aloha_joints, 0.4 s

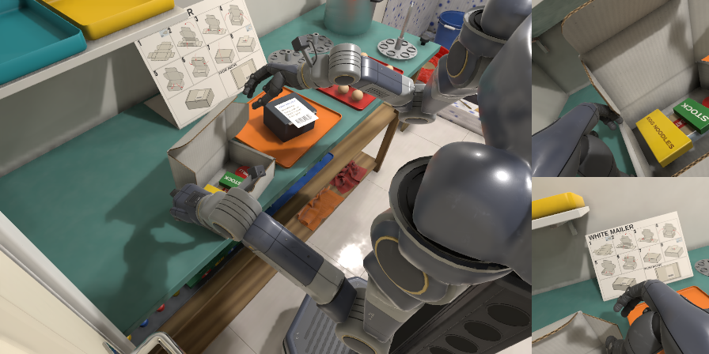R joints 60 37 -82 123 8 -73 98, 513 -131 1024, 48 58 -66, 77 -64 1, 36, tips 15 22 124, 24 72 125, 6 72 125, -10 40 66, -22 40 59. L joints -27 4 28 112 11 -69 -3, 486 146 897, 17 -18 -97, -98 7 -18, 78, tips 15 -1 124, 24 -95 125, 6 -93 125, -10 -40 65, -21 -40 58. Torso joints 605. Base. Camera 149 462 1544, 31 -57 -76, -87 -50 2
[-0.472, 0.078, 0.482, 1.959, 0.186, -1.211, -0.044, 0.81, 0.015, -0.001, 0.124, 0.024, -0.095, 0.125, 0.006, -0.093, 0.125, -0.010, -0.040, 0.065, -0.021, -0.040, 0.058, 1.042, 0.654, -1.425, 2.142, 0.148, -1.272, 1.712, 0.37, 0.015, 0.022, 0.124, 0.024, 0.072, 0.125, 0.006, 0.072, 0.125, -0.010, 0.040, 0.066, -0.022, 0.040, 0.059, 0.605, 0.000, 0.000, 0.000]

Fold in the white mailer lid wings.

[-0.471, 0.090, 0.482, 1.938, 0.175, -1.230, -0.047, 0.80, 0.015, -0.002, 0.125, 0.024, -0.093, 0.125, 0.006, -0.093, 0.125, -0.010, -0.040, 0.065, -0.021, -0.040, 0.058, 1.213, 0.800, -1.416, 2.100, 0.536, -0.988, 1.407, 0.72, 0.015, 0.005, 0.124, 0.024, 0.089, 0.125, 0.006, 0.089, 0.125, -0.010, 0.040, 0.066, -0.022, 0.040, 0.059, 0.605, 0.000, 0.000, 0.000]
